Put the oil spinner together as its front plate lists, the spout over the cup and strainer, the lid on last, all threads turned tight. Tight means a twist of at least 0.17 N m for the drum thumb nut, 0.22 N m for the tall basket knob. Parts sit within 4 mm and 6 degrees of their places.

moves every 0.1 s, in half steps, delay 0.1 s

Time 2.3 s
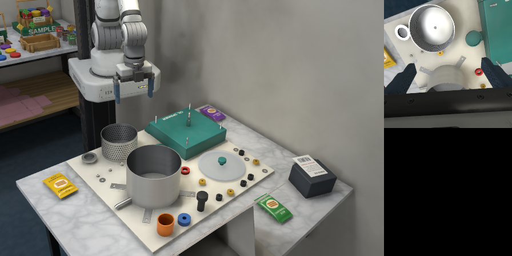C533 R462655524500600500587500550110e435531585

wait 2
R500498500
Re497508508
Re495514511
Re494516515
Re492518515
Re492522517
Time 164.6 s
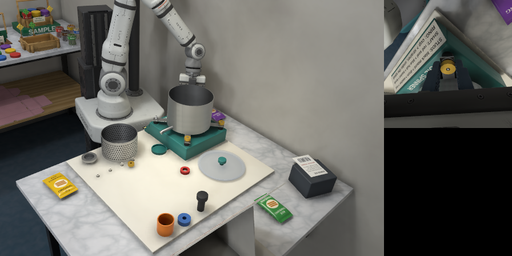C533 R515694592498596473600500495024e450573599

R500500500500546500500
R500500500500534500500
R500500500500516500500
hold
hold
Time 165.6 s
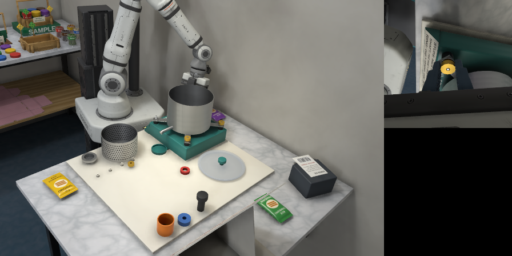C533 R515694592485596476585500447023e456575599

hold
hold
R500500500500502500517
hold
hold
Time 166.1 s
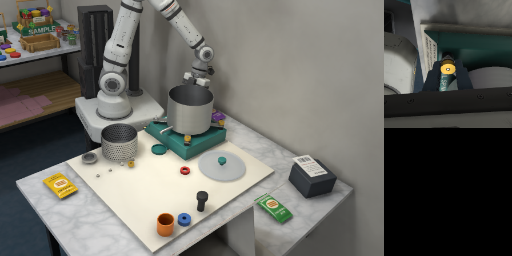C533 R515694593483596478579500438023e457575599

hold
hold
hold
R500496500
R500476500
R502452500
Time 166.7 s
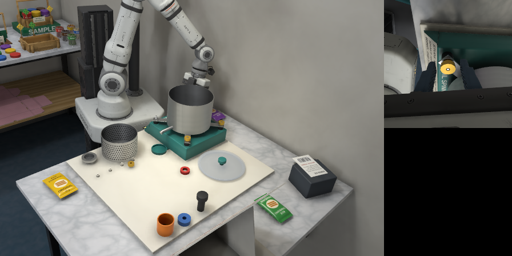C533 R515694592482596478578500438040e457575599

R500422500
R500402500
R500390500
R500390498
R495392491500496500500
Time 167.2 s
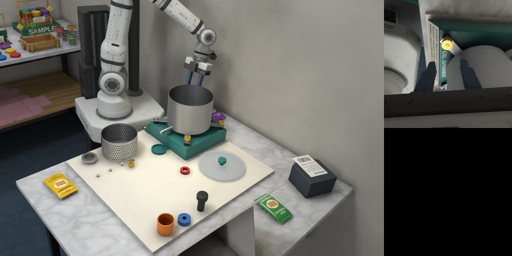C533 R515673593483596478578500438040e444572598

R486398478502490498500
R471420452509478495500
R456448426513466493500
R446476411513458493500
R442496409515456494500
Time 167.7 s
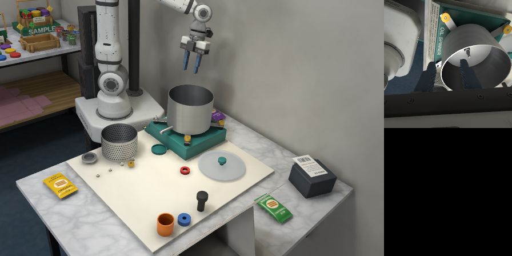C533 R510650583489598482587500451040e425572597

R442510407517454494500
R443516405517454496500
R442522407516456498500
R444528409516456500500
R444536409516456500500
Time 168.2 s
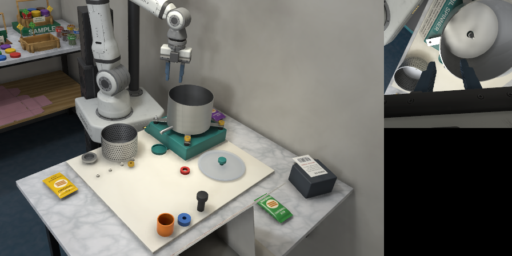C533 R494652559499600495599500489040e415573605

R444542409516458502500
R446548411514460502500
R450552414514460504500
R449558418513460506500
R451564420513462508500
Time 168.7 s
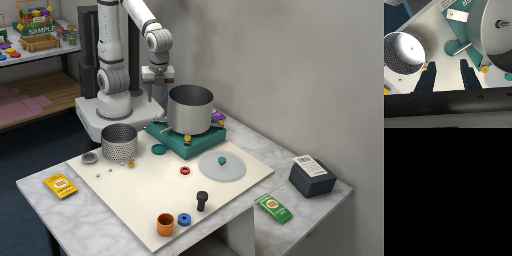C533 R480663536498600509596499527040e429572600

R451568422513462508500
R453570422511464507500
R456574426509466507500
R459582433509468509500
R468592446507474507500
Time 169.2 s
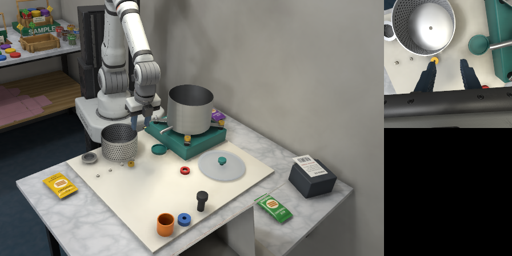C533 R467680515488598518582500557040e441574576

R476600461505480507500
R486590478
R495570491500496502500
R498538500
hold
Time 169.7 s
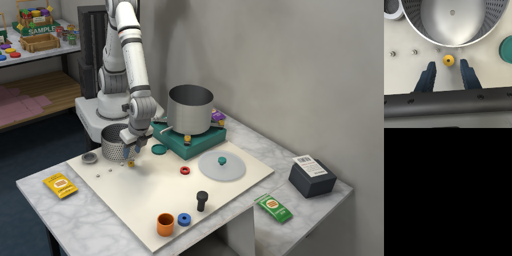C533 R462702506481596520573500569040e448582556

hold
R500500500
R500504500
R500516500
R500530500
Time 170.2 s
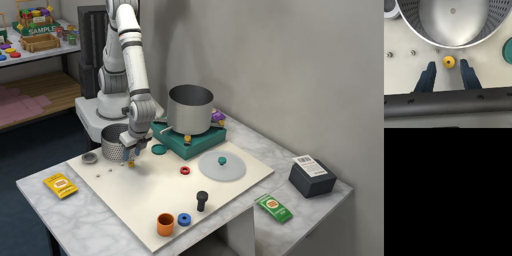C533 R461704506481596520573500569040e448582555

R500542502
R500544502
R500532502
R498518500
R500508500
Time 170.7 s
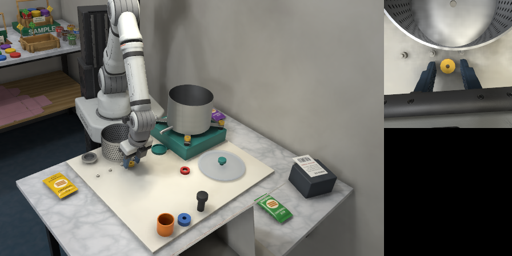C533 R462714506481596520573500569040e450586549

R500502500
R500502500
hold
R500502500500500500478
R500500500
hold
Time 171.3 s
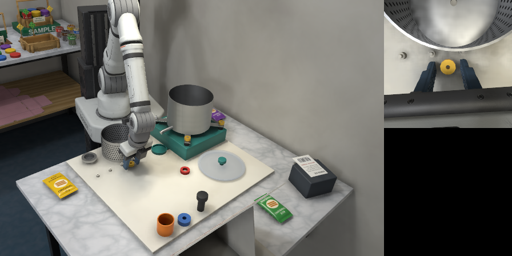C533 R461714506481596520572500569040e451586549

hold
hold
hold
R504476502500500500494
R511450507
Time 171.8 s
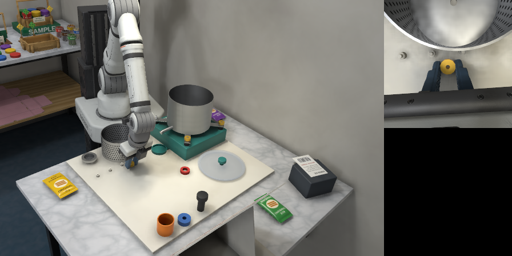C533 R461714506481596520572500569023e451586549

R532432520
R547428532
R551428548
R541432563
R521442577
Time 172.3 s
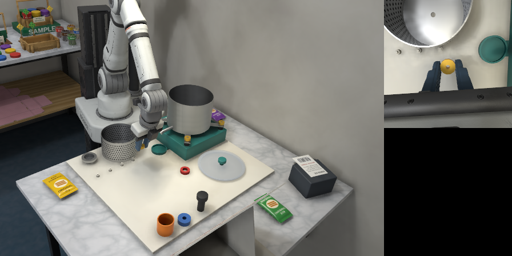C533 R470698513481596519572501569023e449579563

R504456585
R489472575
R485486559
R490496531
hold
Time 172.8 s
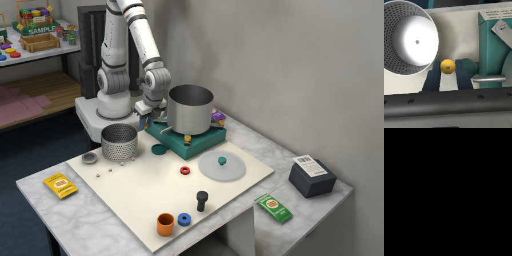C533 R471688533481596520572500569023e442574581

hold
hold
R498498500 B499500500
B492500500
B480500500
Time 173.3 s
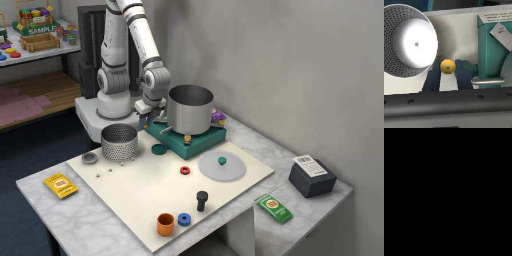C533 R471688534481596520572500569023e441573582

B468500500
B460500500
B457500500
B460500500
B468500500
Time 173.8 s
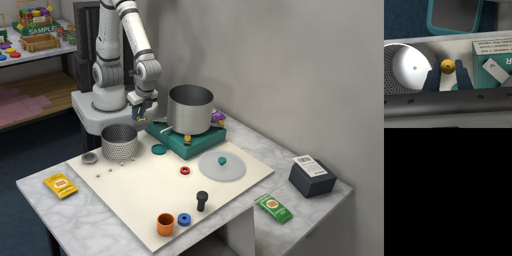C533 R461688550481596520572500569023e433573596

B481500500
hold
hold
hold
hold
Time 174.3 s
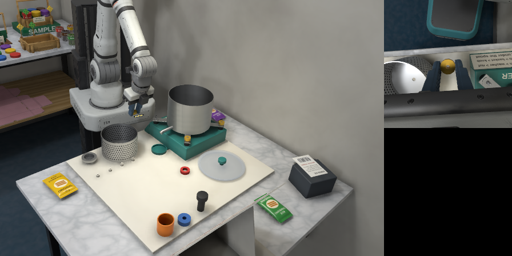C533 R458688555481596520572500569023e428573604

hold
hold
R506484501500514500500
R514472502500532500500
R526478503500552500500
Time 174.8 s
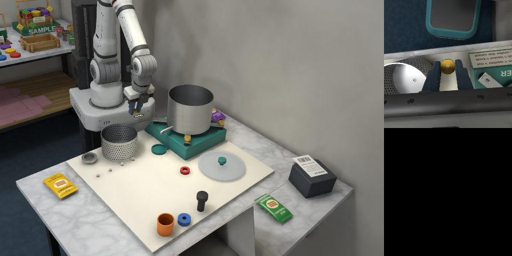C533 R459686556482596521577500564023e428573604

R534492504500570500500
R538500502500578500500
R538502502500580500500
R540504505500580500500
R540504505500580500500
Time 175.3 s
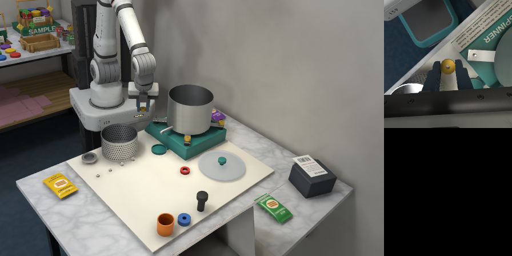C533 R468684556499596528600501504023e428573604

R538504504500580500500
R536504504500578500500
R532506504500566500500
R524504503498550500500
R512502501498528500500
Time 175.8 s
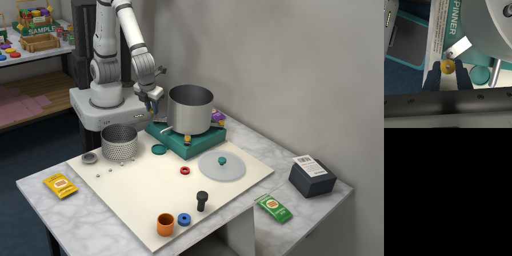C533 R477686557516596523581501441023e427573605

hold
hold
hold
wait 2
R509510509
R514520518
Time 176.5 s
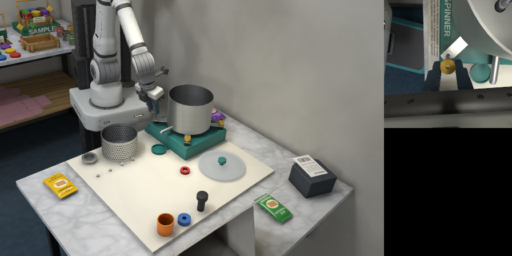C533 R478686558518596521576500435023e427573607

R512524516
R505520507
R500516500
R500512500
R500506500
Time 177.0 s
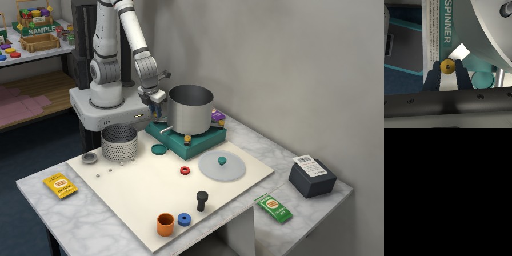C533 R480691560517596521576500435023e429573604

hold
hold
R500504500
R500508500
R500508500500504500500
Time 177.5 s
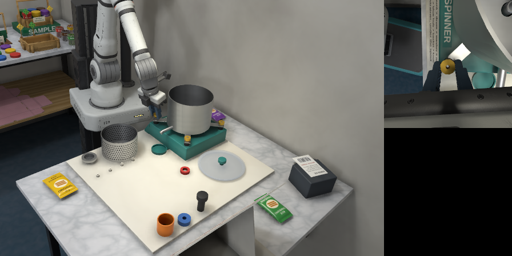C533 R480692560518596521576500435023e429573604

R500506500500508500500
R502502500500520498500
R502502498500530500500
R502502498500534500500
R502502498500532500500
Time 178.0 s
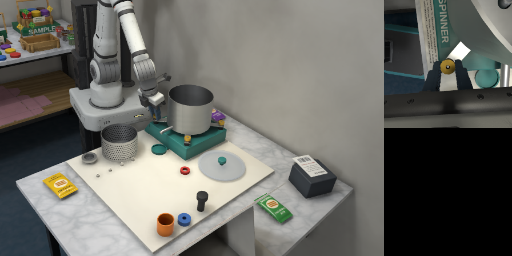C533 R480693560520596518567500426023e429573604

R502502498500520500500
R502502498500508500500
hold
hold
R502498500
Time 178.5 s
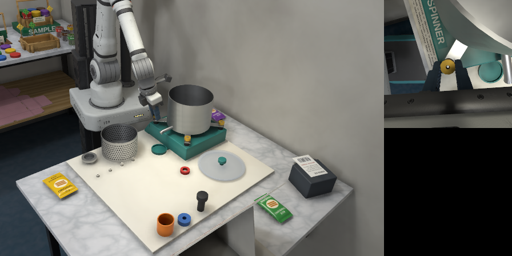C533 R480693560523596515555500416023e428573606

R500496500
hold
hold
R511498507500500500510
R521498512500500500503
R515498514
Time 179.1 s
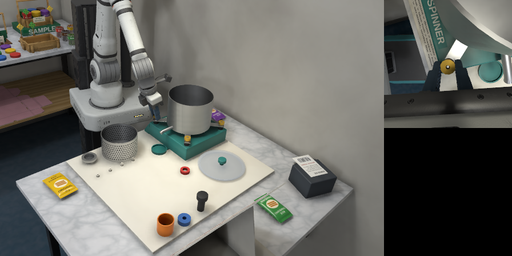C533 R480693560523596515555500416023e428573606

R494500503
R469500486
R462500480
R472500483
R489500489
